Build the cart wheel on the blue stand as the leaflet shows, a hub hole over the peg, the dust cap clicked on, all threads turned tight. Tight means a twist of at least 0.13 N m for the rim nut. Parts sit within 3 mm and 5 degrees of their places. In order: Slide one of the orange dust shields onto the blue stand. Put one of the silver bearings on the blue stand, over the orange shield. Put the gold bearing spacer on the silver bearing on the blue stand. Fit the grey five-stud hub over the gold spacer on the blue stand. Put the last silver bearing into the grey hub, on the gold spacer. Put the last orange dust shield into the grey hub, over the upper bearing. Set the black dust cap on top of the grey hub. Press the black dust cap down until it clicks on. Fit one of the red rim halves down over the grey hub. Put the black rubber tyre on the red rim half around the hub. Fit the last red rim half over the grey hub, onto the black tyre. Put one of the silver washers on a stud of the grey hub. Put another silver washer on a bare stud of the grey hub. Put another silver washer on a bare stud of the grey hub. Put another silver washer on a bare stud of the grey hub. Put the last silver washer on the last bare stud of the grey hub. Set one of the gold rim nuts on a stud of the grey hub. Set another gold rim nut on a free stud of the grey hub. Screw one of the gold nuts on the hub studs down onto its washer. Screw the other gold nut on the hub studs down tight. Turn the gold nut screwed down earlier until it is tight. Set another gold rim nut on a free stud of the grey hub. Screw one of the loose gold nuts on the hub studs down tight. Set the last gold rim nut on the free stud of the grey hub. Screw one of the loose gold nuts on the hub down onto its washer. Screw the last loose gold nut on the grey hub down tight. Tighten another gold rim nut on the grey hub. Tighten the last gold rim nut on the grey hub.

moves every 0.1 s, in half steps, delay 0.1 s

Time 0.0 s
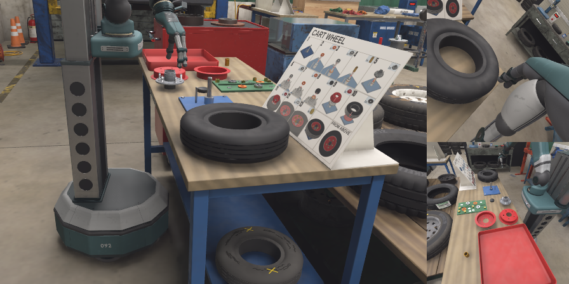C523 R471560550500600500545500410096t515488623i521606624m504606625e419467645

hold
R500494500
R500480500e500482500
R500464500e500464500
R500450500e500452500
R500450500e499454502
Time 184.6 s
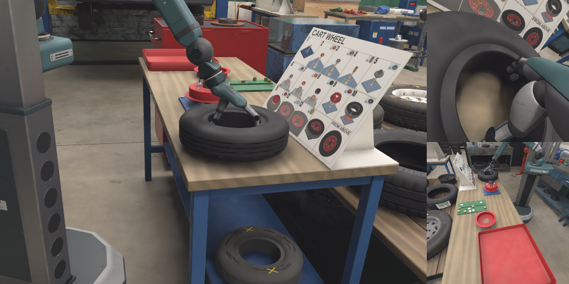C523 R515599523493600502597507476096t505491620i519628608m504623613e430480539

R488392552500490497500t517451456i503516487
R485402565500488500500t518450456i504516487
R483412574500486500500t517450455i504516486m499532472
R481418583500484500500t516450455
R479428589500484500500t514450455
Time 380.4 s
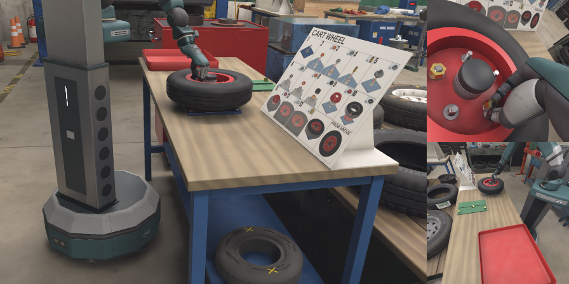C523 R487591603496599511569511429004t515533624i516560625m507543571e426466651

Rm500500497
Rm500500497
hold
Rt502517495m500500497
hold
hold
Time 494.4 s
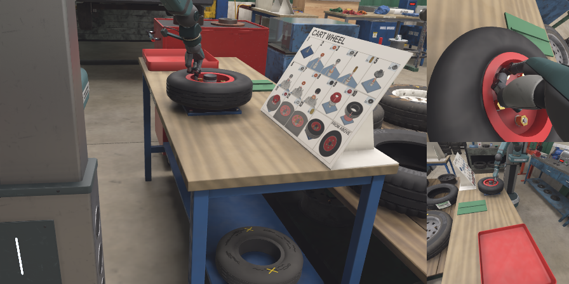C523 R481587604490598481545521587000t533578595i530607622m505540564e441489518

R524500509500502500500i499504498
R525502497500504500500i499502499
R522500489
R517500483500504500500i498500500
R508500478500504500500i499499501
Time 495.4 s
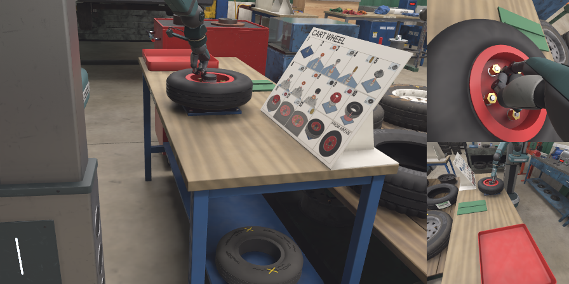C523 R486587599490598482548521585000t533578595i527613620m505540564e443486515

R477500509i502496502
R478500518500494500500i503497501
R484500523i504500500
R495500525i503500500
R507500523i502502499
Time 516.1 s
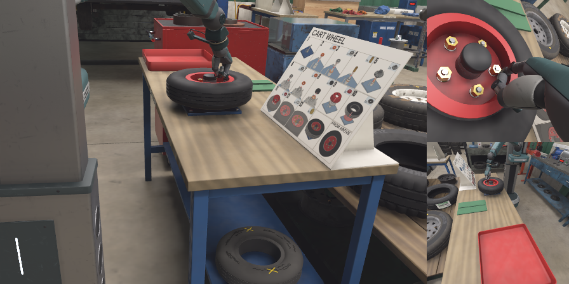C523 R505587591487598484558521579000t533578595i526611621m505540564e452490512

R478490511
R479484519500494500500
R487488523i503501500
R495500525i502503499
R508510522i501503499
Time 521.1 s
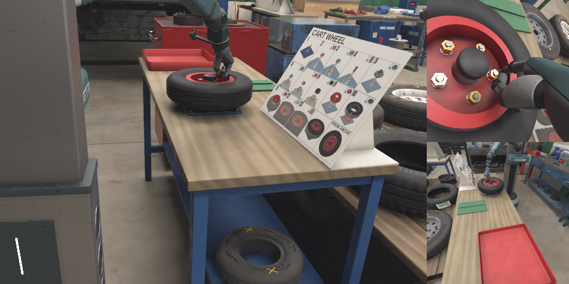C523 R507588593488598483558521579000t533578595i528613620m505540564e452492512

R481500485
R476498491i501495502
R474496497500496500500i502497501
R482484500
R490472500i501501499
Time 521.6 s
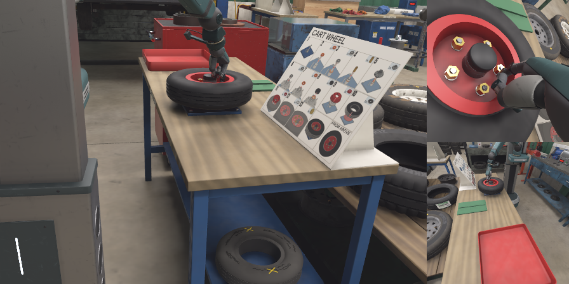C523 R502587591488598483557520580000t533578595i528608622m505540564e450487511

R498458499
R500456500i500502499
R500470500
hold
hold
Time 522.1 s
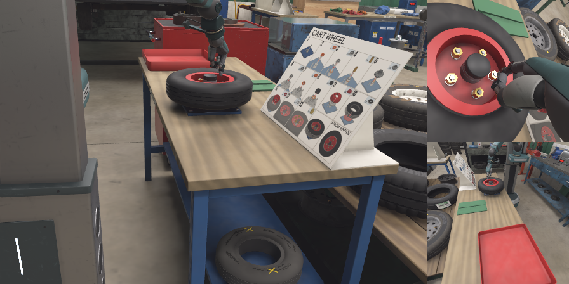C523 R502579591488598483557520580000t533578595i529609621m505540564e449482509

hold
R500482500
R500466500
R500470500
hold
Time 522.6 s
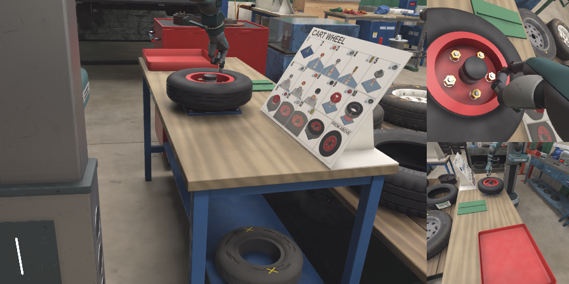C523 R502574591488598483557520580000t533578595i529609621m505540564e448480508

hold
hold
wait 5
Rt500498502
Rt499484515i496500501m500501501
Rt493453531i491498502m501502505
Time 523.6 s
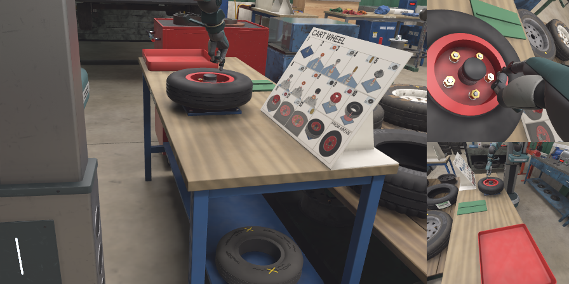C523 R502574591488598483557521580000t533575598i528610621m505540564e448480508

Rt487426528i490496502m501502507
Rt487431516i492496502m501501506
Rt488449500i495497501m500502505
Rt493474495m500502504
Rt496488497i498499500
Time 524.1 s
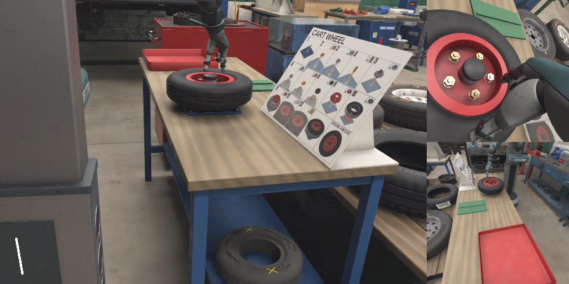C523 R502574591488598483557521580067t517493624i516606624m506543573e448480508

hold
Rt499500500i499498501
R504500508503496497500t500516501i500483501
R511502522505492491500
R517502540509486486500t500514500i500487500
R524500556514482480500t500512500i500489500
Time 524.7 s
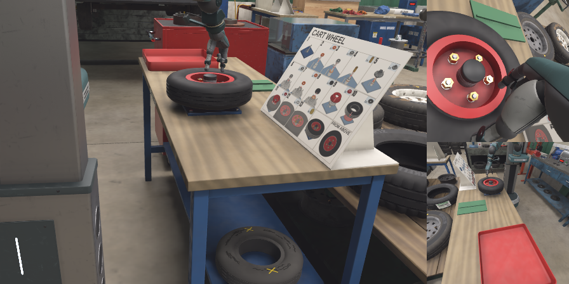C523 R503574594492599485554517582049t516502624i515589625m506544574e448483510

R525504561513480477500t500514500i500487500
R524512559513480477500t500515500i500487500
R519524546511486480500t500512500i500488500
R513530529507492488500t500509500i500489500
R506526512505496494500t500508500i500495500
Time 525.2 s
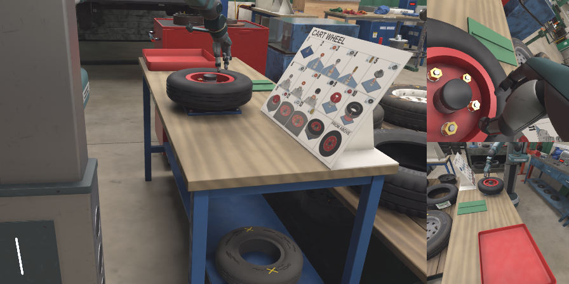C523 R510578607511599495542500591023t515520624i515573625m506544574e450493514

Rt500502500i500495500
Rt500503500i500498500
Ri500496499
Rt500501500i500499500
Rt500504499i500495499
Rt500510498i501490498m500500497
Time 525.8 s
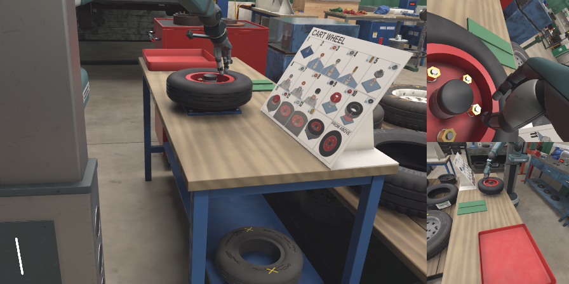C523 R510580608513599497541497591014t516526624i515566625m506544574e450493515

Rt500504499i500498499m500500499
Rt499498501i499504501m500500501
Rm500500502
Rt500496501
hold
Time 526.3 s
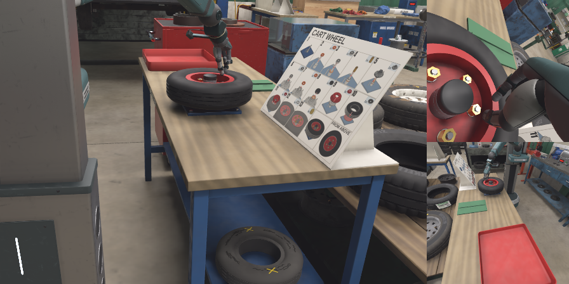C523 R510580608513599497541497591012t515528625i515565625m506544574e450493515

R499510502i500501500
R499528502
R497540503
R499542502
R497534500
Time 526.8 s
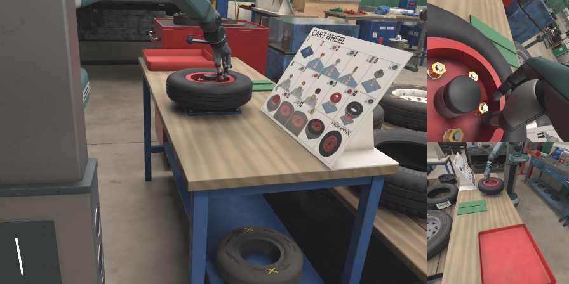C523 R510587609513599497541497591013t515527624i515566625m506544575e451497516

R498528499
R500518500
hold
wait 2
Rt500505500i500495500
hold
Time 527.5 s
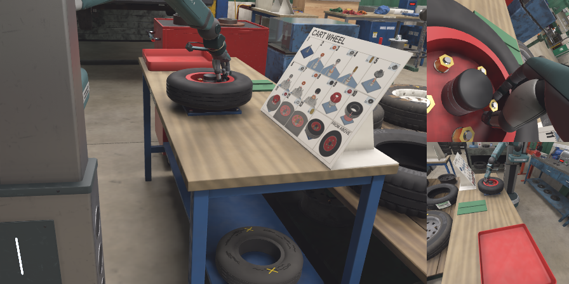C523 R510591609513599497541497591013t515527624i515566625m506544575e451500517

Rt500505500i501495500
Rt500505500i501495500
Rt500499500i501495500
Rt500504499i500495499m500500499
Rt500510496i501490496m500500497
Rt501517494i502486494
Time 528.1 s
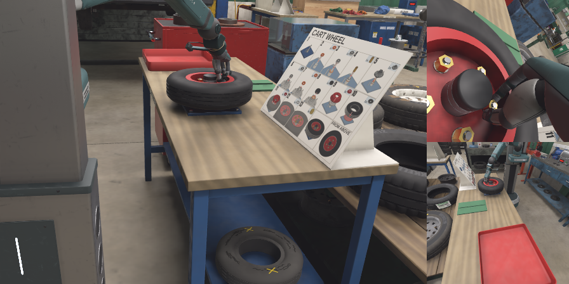C523 R510591609513599497541497591005t515532624i516560626m506544574e451500517

Rm500500497
Rt501516495i502485495m500500497
Rm500500497
Rm500500497
hold
Rm500500497
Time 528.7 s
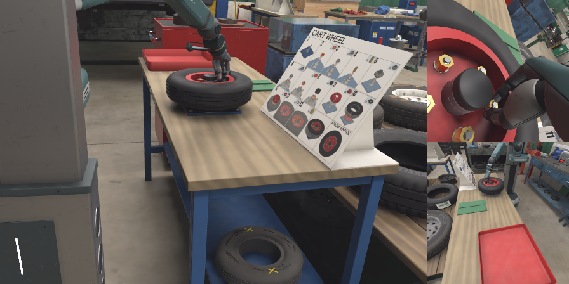C523 R510591609513599497541497591004t516533624i516559625m507544567e451500517

hold
hold
Rm500500497
hold
hold
Rm500501498
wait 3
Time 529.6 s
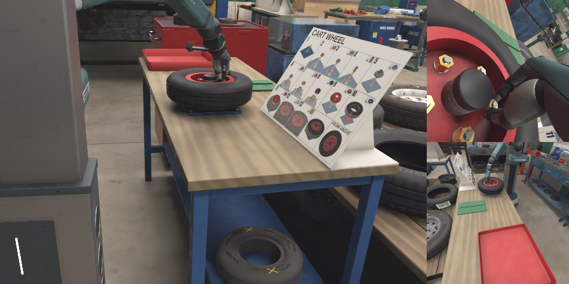C523 R510591609513599497541497591005t516533624i516560625m507545563e451500517

Rt501514496i502487496m500500501
Rt500500499i500500499m500500502
Rt499495500i500505500m500500503
Rt496496500i503504500
Rt491499500i508501500m500500502
Rt488504500i511497500m500499502
Rt489506500i510494500
Rt497508500i505492500m500500502
